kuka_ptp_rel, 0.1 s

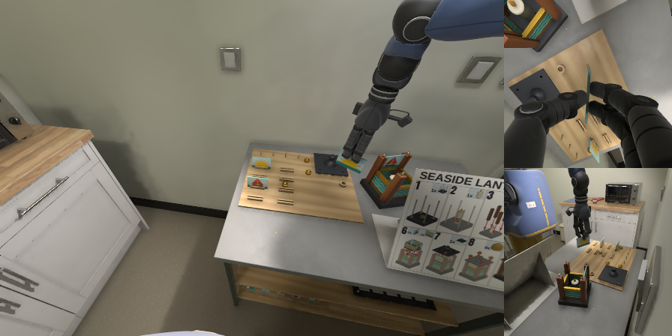R joints 125 32 -115 112 -72 26 10, 696 -128 225, -1 3 -100, -93 38 2, 0, tips 0 -12 176, 15 9 178, -15 10 178. Torso joints 590. Base. Camera 135 21 612, 70 24 -68, 32 -95 0

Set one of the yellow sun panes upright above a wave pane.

PTP_REL {A1 1.01, A2 1.23, A3 -1.52, A4 -1.58, A5 -0.51, A6 0.59, A7 1.16}
